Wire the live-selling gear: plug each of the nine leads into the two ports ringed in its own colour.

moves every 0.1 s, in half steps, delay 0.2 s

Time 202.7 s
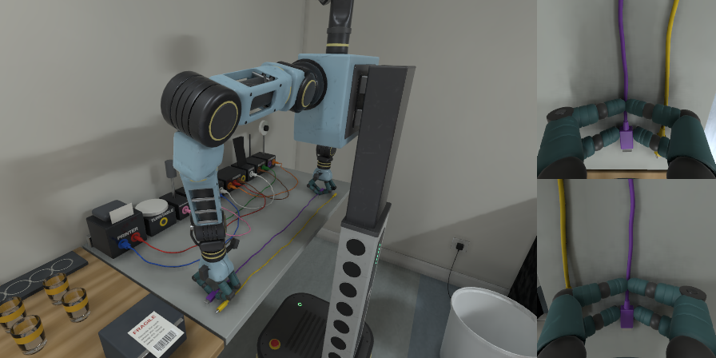C523 R562642540496600494414500551000t519494610i519508610m481516607r481485607e600531578 L471642390503600506586500448000t519506610i519492610m481485607r481515607e476517358

Ri500490493 L502506501
Rm500493497r500507497 Li500510493r500493497
Lm500507497
hold
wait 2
R499488502498496499500 L502486501501504498500
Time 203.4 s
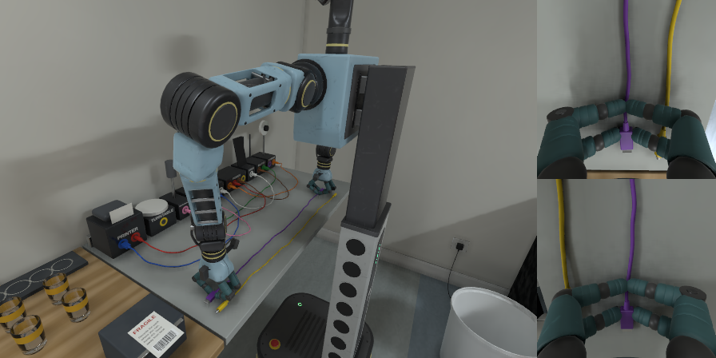C523 R562643540496600495414500551000t519495609i519508609m481514606r481487606e600531578 L471643390503600505586500449000t519505609i519493609m481486606r481513606e476517358

R498470503498490499500 L502468508501510498500
R489454517500480500500 L500452533500522500500
R481446530500468500500t500506495 L500446564500534500500
R468452551502454501500 L496452602500548500500
R456460565502444501500 L495460634500558500500
R445466574502440501500 L493466652500566500500
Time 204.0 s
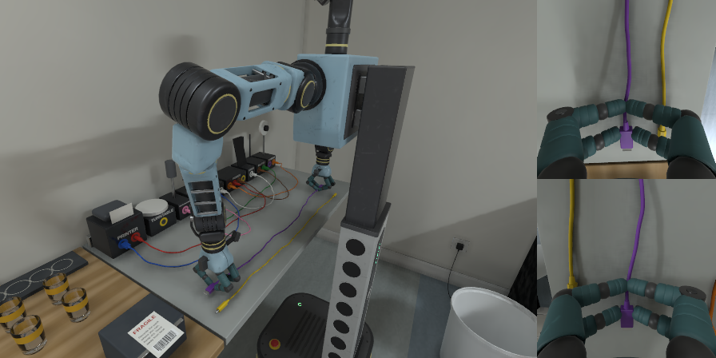C523 R560636543498600494409500541000t519495609i519507609m481514607r481487607e603525579 L471636396504600505579500439000t519505609i519493609m481486607r481513607e476514358

R442470579503438499500 L490466660500568500500
R443470582503436499500 L489466662502568501500e462594549
R443470582503434499500 L489468662502568501500
R443474585502434501500 L488474661502568501500
R443480585502434501500 L487480662500568500500
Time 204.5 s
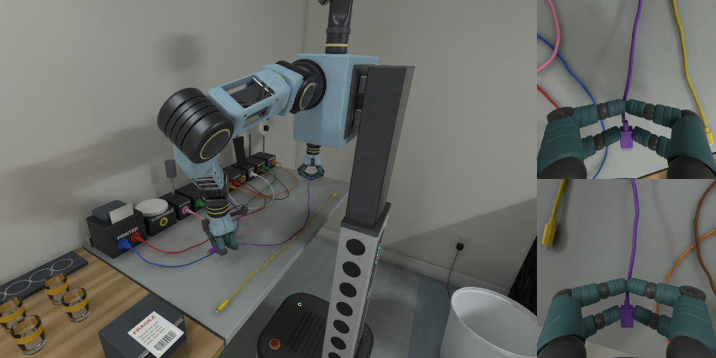C523 R549629558500600495400500501000t519495609i519507609m481514607r481487607e602522579 L469629425506600503545500411000t519505609i519493609m481486607r481513607e471530364

R441492588502434501500 L485490661500566500500
R439500592502434501500e455518514 L484500663500564500500
R438508593503434502500e448522514 L484506663502564501500
R437510595503436502500e444522514 L485510664502564501500
R436512597503436502500e440526512 L485510664502564501500
